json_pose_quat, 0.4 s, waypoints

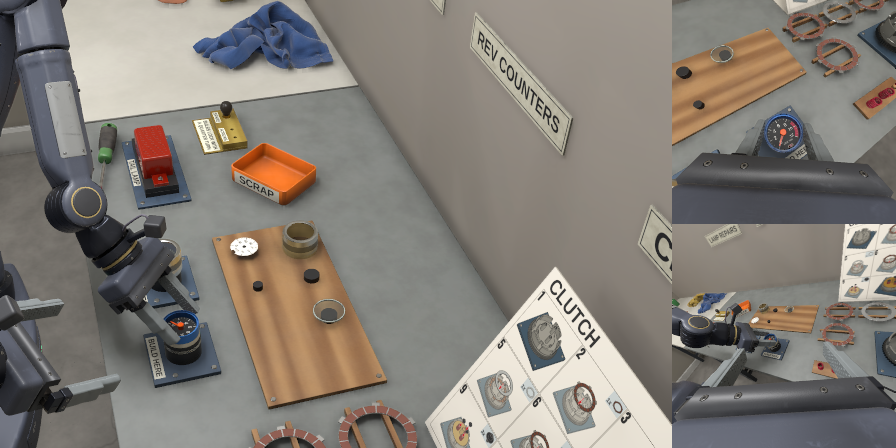R 275 -190 248, 68 56 -48, 51 -83 -24, 110. L 387 12 65, 56 -32 -76, -50 -87 0, 53. Camera 400 -949 1044, 16 75 -64, 98 -18 4
{"right": {"position": [0.275, -0.190, 0.248], "rotation": [0.236, -0.841, -0.177, -0.453], "gripper": 0.110}, "left": {"position": [0.387, 0.012, 0.065], "rotation": [0.090, 0.906, -0.242, 0.335], "gripper": 0.053}}

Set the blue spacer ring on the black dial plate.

{"left": {"position": [0.387, 0.013, 0.065], "rotation": [0.089, 0.906, -0.242, 0.335], "gripper": 0.066}}
